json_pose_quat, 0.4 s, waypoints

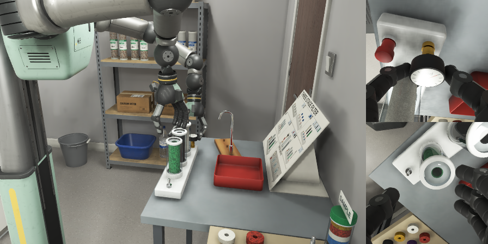R 402 -50 1074, 4 3 -100, 74 67 4, 65, tips 0 -42 145, 23 40 147, 0 40 146, -23 40 147. L 495 200 932, -4 -35 -94, 99 -11 0, 33, tips 0 27 145, 23 -95 135, 0 -24 146, -23 -96 135. Base. Camera 414 -976 1429, 3 94 -34, 100 -3 0
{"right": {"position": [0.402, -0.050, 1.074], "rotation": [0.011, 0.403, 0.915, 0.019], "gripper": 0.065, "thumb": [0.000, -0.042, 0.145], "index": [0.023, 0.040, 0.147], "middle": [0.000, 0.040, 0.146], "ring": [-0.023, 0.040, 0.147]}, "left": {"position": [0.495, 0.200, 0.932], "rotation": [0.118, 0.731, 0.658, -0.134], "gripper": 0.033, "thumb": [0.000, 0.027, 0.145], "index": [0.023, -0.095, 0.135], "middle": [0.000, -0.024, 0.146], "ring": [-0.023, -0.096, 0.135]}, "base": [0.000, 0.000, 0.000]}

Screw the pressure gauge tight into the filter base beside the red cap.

{"right": {"rotation": [0.010, 0.403, 0.915, 0.021], "gripper": 0.064, "index": [0.023, 0.041, 0.147]}, "left": {"position": [0.497, 0.198, 0.932], "rotation": [0.051, 0.941, 0.289, -0.167], "gripper": 0.018, "thumb": [0.000, 0.006, 0.137], "index": [0.023, -0.087, 0.141], "middle": [0.000, 0.006, 0.133], "ring": [-0.023, -0.088, 0.140]}, "base": [0.000, 0.001, 0.000]}
